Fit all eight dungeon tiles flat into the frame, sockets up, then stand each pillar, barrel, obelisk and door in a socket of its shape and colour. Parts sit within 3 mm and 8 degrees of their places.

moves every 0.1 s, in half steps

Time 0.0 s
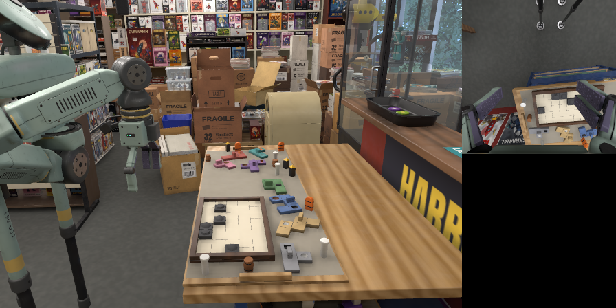C520 R446584436500600500511500599120e372554394

hold
B501502501
B505507503
B510515505
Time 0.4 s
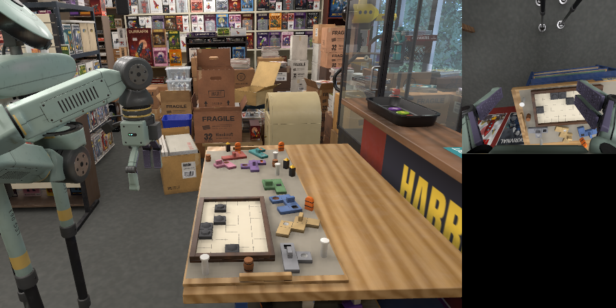C520 R447584438500600500510500599120e373554395

B515523508
B520529510
B523534512
B526539514
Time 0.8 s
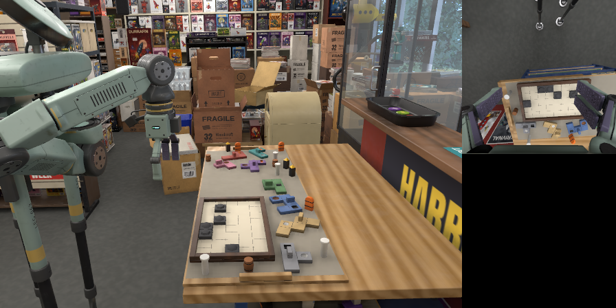C520 R458584453500600500507500600120e384554407

B527542515
B529543515
B529543515
B527541515
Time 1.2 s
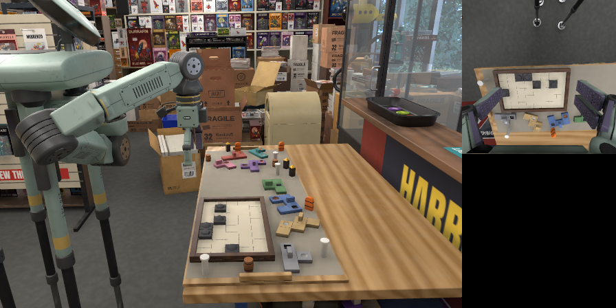C520 R473584475500600500503500600120e400554425

B524537514
B521532512
B518526509
B514520507
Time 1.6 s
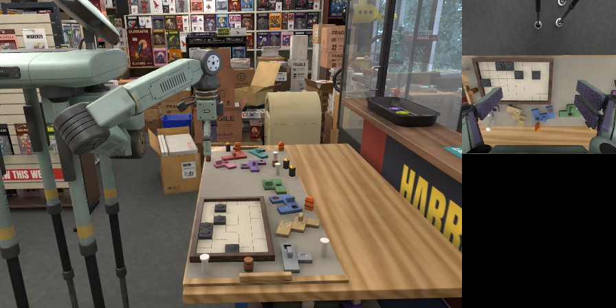C520 R482584490500600500500500600120e413554441

B509513505
hold
hold
hold
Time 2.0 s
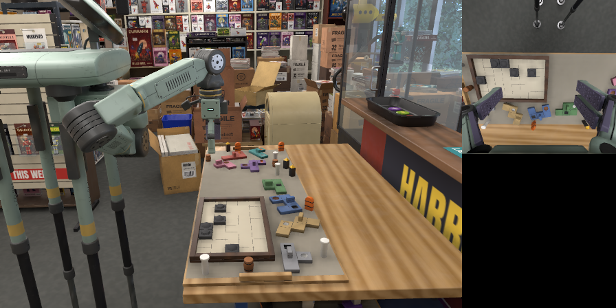C520 R484584494500600500499500600120e416554445

hold
hold
E498500
E481503
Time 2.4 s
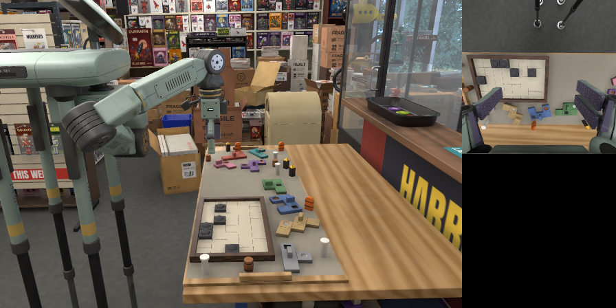C520 R484584495500600500499500600120e416554444

E452507
E420511
E402513
E406513
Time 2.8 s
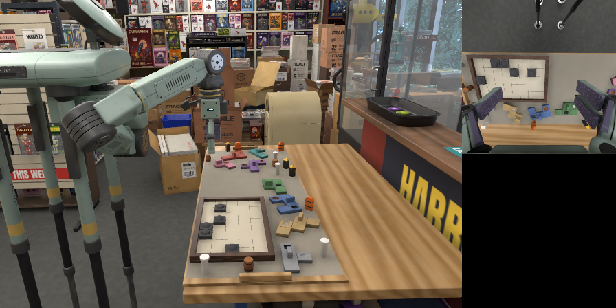C520 R484584495500600500499500600120e416554445

E433509
hold
hold
hold
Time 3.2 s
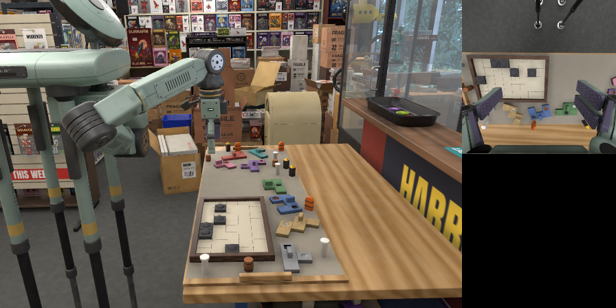C520 R484584495500600500499500600120e416554445

hold
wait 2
R503500508500502500500
R508500523500506500500
R521500556500514500500e548484511
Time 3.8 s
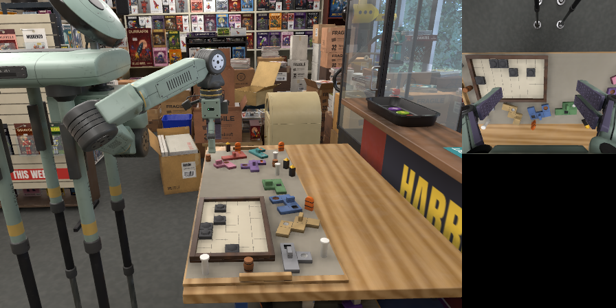C520 R484584496500600500500500600120e417553445

R532500588500522500460e584482518
R542500613500528500460e612480529
R545500625500530500460e610462548
R546500631500532500460e616466559
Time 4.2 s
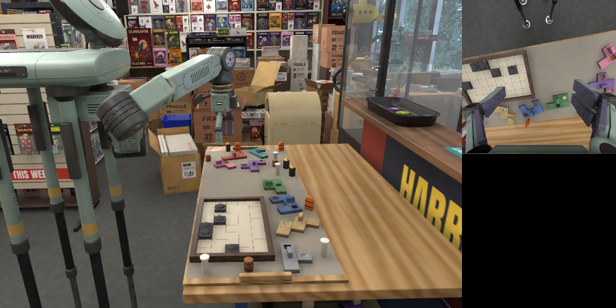C520 R493584518499600499519501598108e437547451

R547500632502534500460e625482566
R549502632502534498460e631500573
R549506634502534498460e630510585
R549522638502532498460e626522594
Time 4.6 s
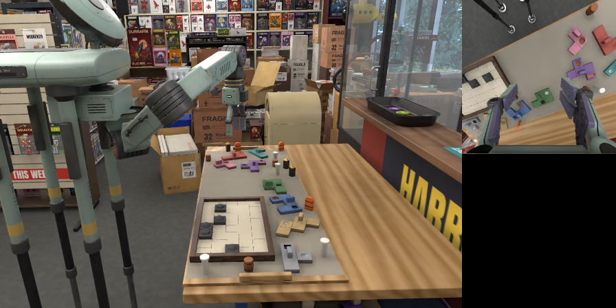C520 R501584541500600499540501592077e463545467

R547540634502532500460e608522597
R549560636502534500461e603532604
R549568632502534498500e585530604
R549574632502532498500
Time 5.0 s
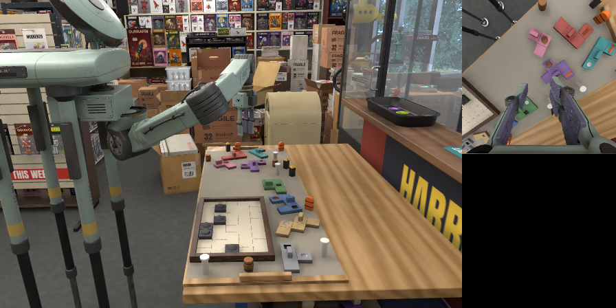C520 R512595572499600499562501578036e484551488

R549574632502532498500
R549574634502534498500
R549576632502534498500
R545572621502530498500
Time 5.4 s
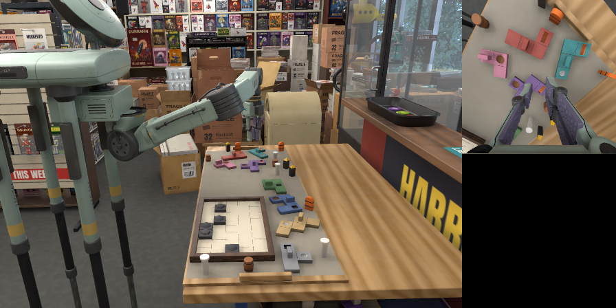C520 R520608596499600499577501564024e495555514

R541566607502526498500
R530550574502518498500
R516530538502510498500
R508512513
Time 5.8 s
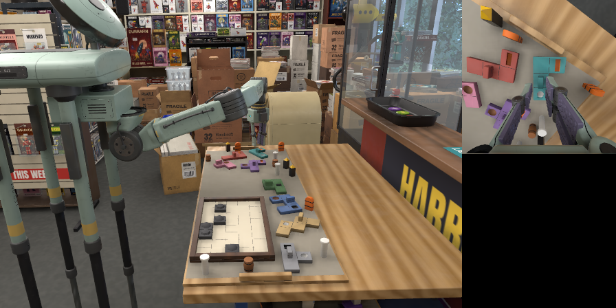C520 R527620616499600499586501550024e498561531

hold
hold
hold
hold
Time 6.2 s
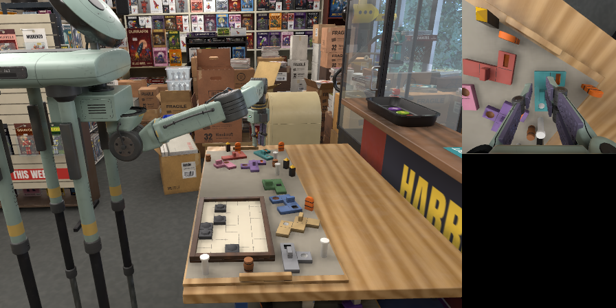C520 R528620616500600500587500550024e498561531

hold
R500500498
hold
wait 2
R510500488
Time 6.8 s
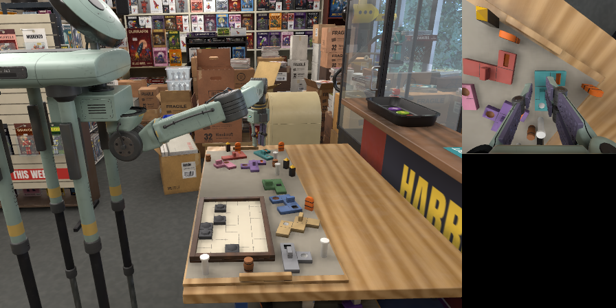C520 R528620616500600500587500550024e498561530

R521498479
R528498471
R524500474
R516500483
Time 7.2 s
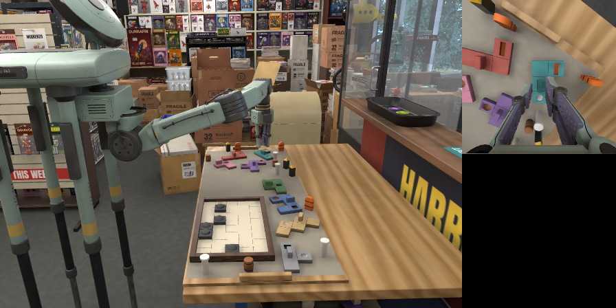C520 R532620611500600500587500550024e499562527

R507500493
hold
hold
R500510500500502500500
R500520502
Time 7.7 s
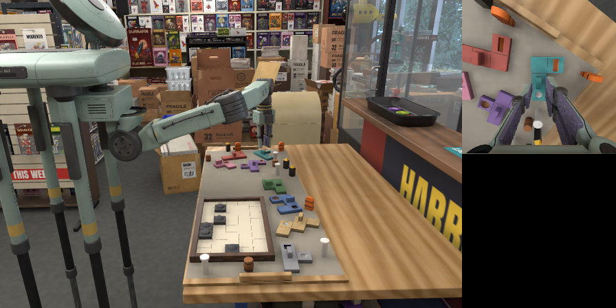C520 R533620610500600500587500550024e499562527

R500532500
R498536500500500500476
R500526500
R500512500
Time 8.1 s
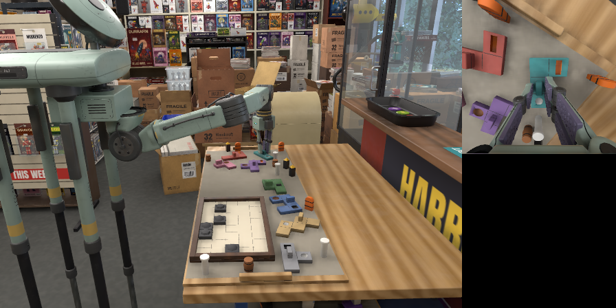C520 R533627610500600500587500549021e499565526

hold
hold
hold
R500484500
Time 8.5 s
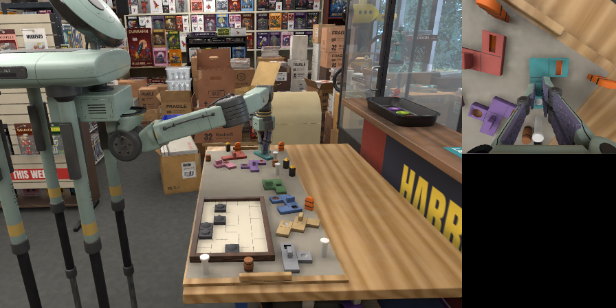C520 R533627610500600500587500549011e499565526

R500466500
R500444500
R499436494500504500500
R498432472500518500500
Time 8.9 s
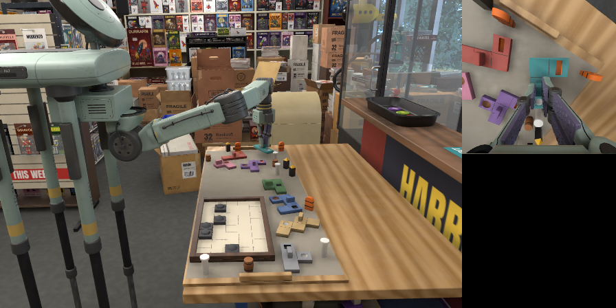C520 R533620610500600500587500549011e498561526

R495436442500536500500
R489456404500558500500e484480411
R487476377500576500500e478490384
R487494362500586502500e472506373
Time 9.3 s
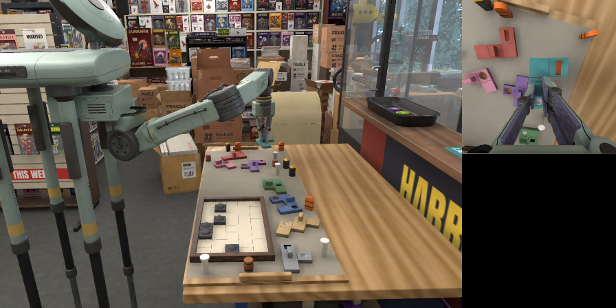C520 R531608596501600500598499521011e494556510

R486498356500590502500e462508372
R484500355500590502500
R484500357498590502500e436492386
R484502353498592502500e434510389
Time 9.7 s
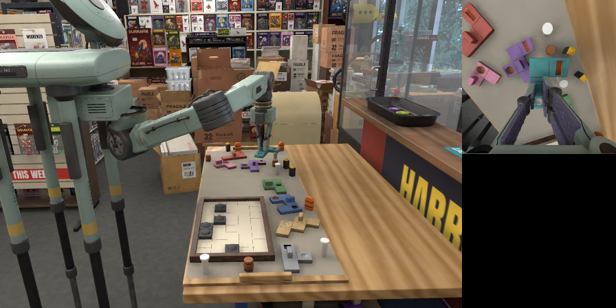C520 R528608567501600501591500459011e484555484

R486502354498592502500e427514394
R486502354500592502500
R484500353500592502500
R484500353498592502500
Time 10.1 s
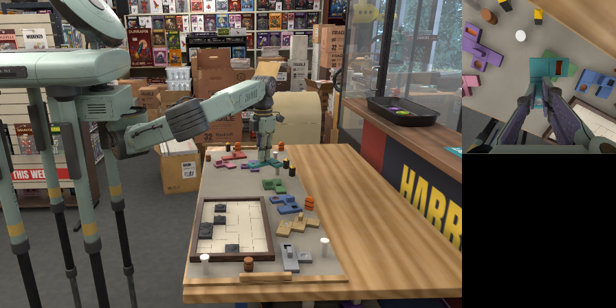C520 R525608534500600501541501409011e467556464

R486500352498592502500e405492436
R486500358498590500500e416516440
R486500352498592500500e415520444
R484500357498590500500e419506460
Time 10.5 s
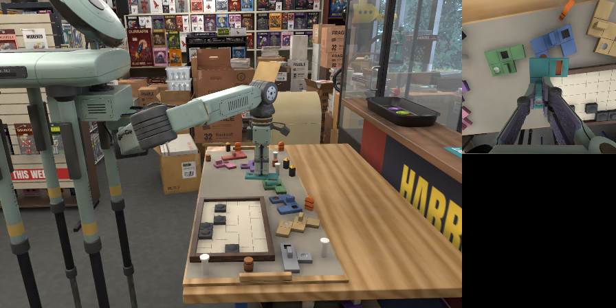C520 R522608504500600501479501402011e449557451

R486504354498592500500
R486512356500590500500
R486522356500590500500
R484534357498590500500
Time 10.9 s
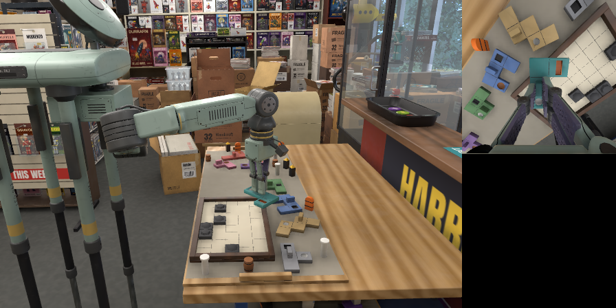C520 R519610474500600501423501436011e433557446

R485540361498588500500
R486542367498584500500
R488538384498572500500
R492528424498546500500
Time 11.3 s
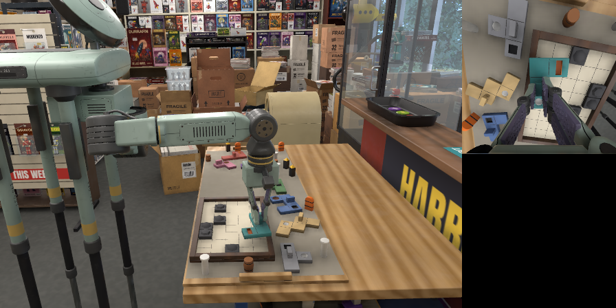C520 R516618450500600501402500483011e426559444

R495518456498528500500
R500506484
hold
hold
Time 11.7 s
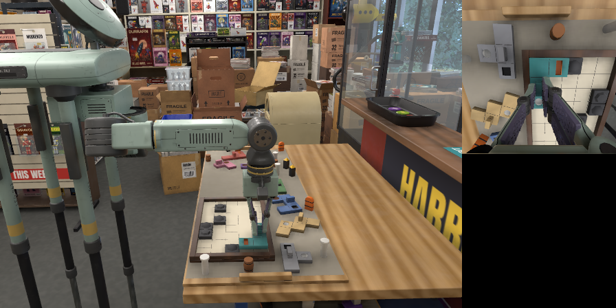C520 R515621442500600500400500501011e425560443

hold
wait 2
R500500502
hold
hold
